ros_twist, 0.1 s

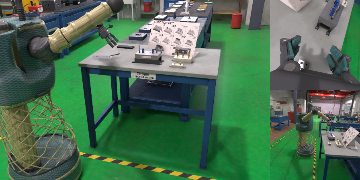R 722 -102 133, 41 -49 -77, -76 -65 0, 90. Base. Camera -621 -1765 706, 62 66 -42, 72 -69 -3

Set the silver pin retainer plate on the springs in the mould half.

twist: {linear: {x: -0.120, y: 0.233, z: -0.084}, angular: {x: 0.05, y: 0.04, z: -0.19}}
gripper: {position: 0.090}
cmd_vel: {linear: {x: 0.000, y: 0.000}, angular: {z: 0.00}}
